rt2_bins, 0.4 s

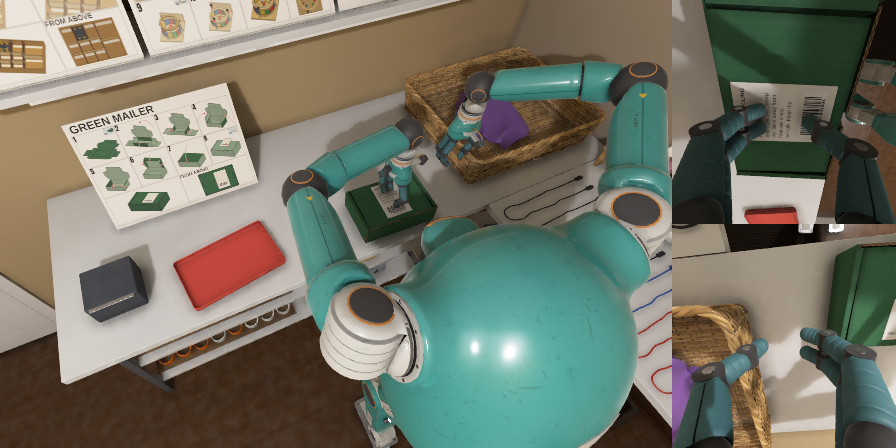R 477 -266 130, 1 1 -100, -2 100 1, 35, tips 0 -26 145, 12 26 146, -12 25 146. L 447 -64 81, 2 1 -100, -100 -1 -2, 39, tips 0 29 146, 12 -28 146, -12 -27 146. Base. Camera -119 346 936, 52 -22 -83, -37 -93 2

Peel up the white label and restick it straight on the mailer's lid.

0 128 128 128 128 128 128 185 128 128 128 128 128 128 128 128 128 115 128 130 128 128 128 176 128 128 128 128 128 128 128 128 128 128 128 128
